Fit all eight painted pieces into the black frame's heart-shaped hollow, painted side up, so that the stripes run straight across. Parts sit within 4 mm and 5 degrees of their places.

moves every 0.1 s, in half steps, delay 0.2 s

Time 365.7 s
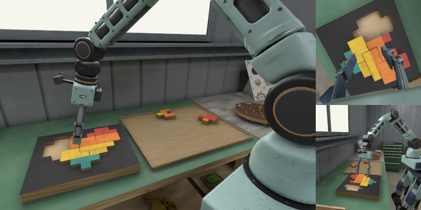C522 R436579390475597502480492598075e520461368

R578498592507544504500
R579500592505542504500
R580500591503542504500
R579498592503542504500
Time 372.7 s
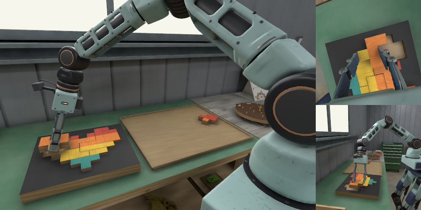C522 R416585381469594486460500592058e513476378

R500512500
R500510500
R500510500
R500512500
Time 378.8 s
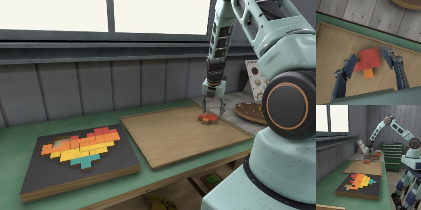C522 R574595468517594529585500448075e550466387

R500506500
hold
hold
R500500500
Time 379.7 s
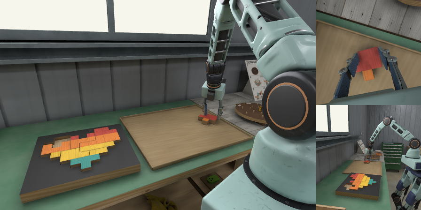C522 R574597468517594529585500448058e550468388

R496442498
R476440490498496499500
R452444481498492499500
R419454469501486498500
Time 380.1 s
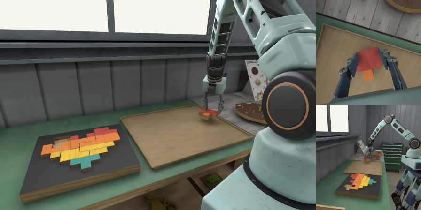C522 R573588468517594530585501448058e550463384

R399464461500484500500
R385478457500482500500
R379486456500480500500
R382494455498480499500e465486463
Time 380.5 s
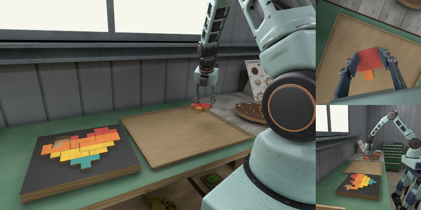C522 R557578462515594531590500456058e544455374

R380498454497480501500
R380502454499480502500
R378500454499480502500
R381500453500480500500
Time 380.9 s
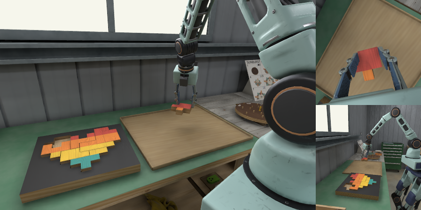C522 R531576452511594533596499470058e535451365

R382500455500480500500
R380502454499480502500
R380502454499480502500
R382500455500480500500
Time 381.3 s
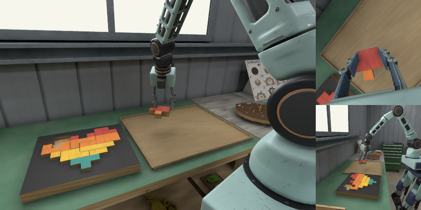C522 R505576442506594534599499485058e525451358

R380498454500480500500
R378500454499480502500
R380500454499480502500
R380500454499478502500
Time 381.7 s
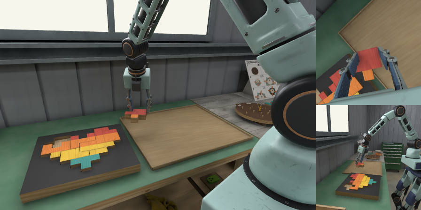C522 R478576432501594534600499500058e516453353

R382500455501478503500
R380500454502480501500
R379500452500480500500
R379502452500480500500
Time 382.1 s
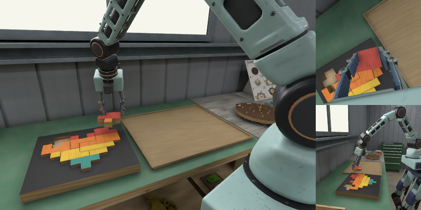C522 R452576422495594534599500516058e508458350

R383506456501480503500
R388512456501480503500
R399518461499482502500
R425524472499488502500
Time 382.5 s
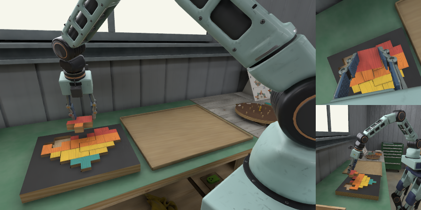C522 R426577411490594533595499530058e497467347

R451528482501492503500
R476528490501494503500
R493524496
R500514500
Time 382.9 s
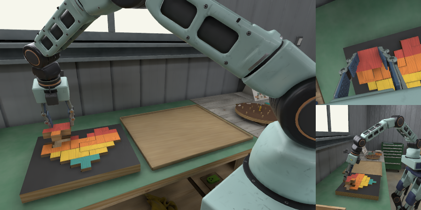C522 R409582405487594531592500539058e489478347

R502504501
R502500501
hold
hold
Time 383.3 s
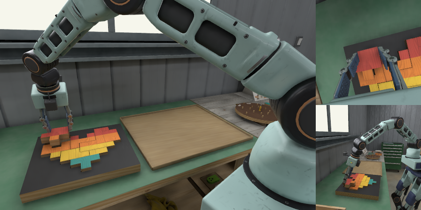C522 R408585404486594531591500541058e488480347

R504502502
R505504503
R504506502
R500506500
R500508500
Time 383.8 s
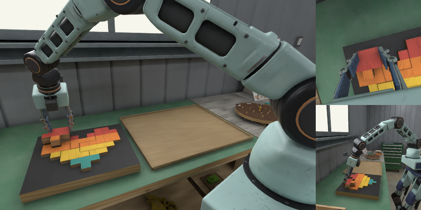C522 R408586405486594531591500541058e488480347

R500510500
R500512500
R500512500
R500512500
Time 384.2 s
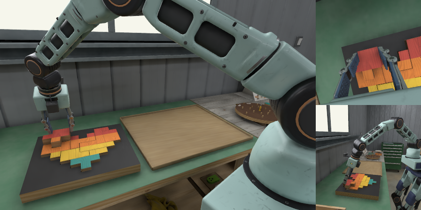C522 R409588405486594531591500540058e487480347

R500512500
R500514500
R500514500
R500512500
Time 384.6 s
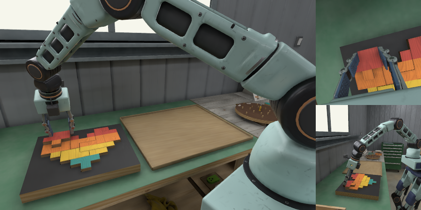C522 R409591405486594531591500540058e487482347

R500510500
hold
hold
hold
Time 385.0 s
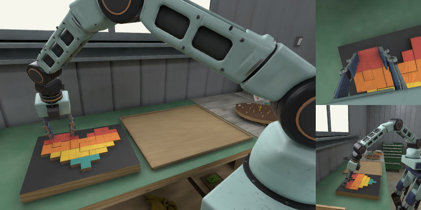C522 R409593405486594531591500540058e486483348

R500500500498502499510
R500500500498502499508
R500502500500500500500
hold
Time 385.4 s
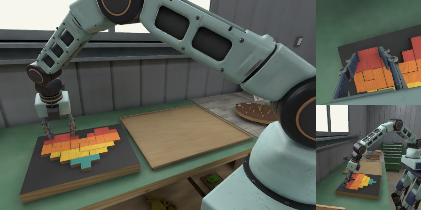C522 R408593405486594531592500540066e486484348

R500494500
R500480500
R500466500502498501500
R500454500
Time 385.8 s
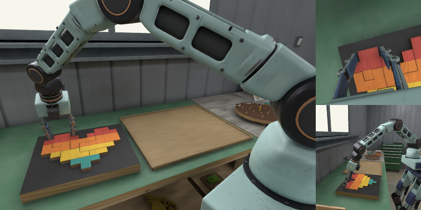C522 R408593405486594531592500540066e486484348

R509438495498500504540
R522420486492500507540
R544412475489498513540
R564418465488496516540e592400503
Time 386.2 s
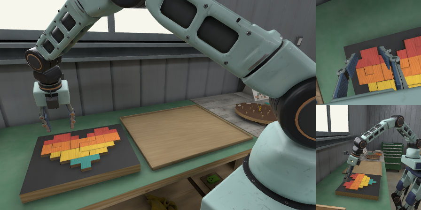C522 R410581404484594530591503541069e489477347

R577432457487496514540e600406500
R581442453487498509538
R580452450488498505500
R576462455492498503500
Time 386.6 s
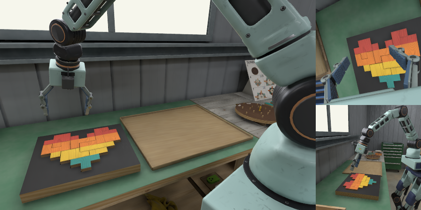C522 R424564396473594522589516542121e508457346

R562472464495498502500
R544484475
R525492485
hold
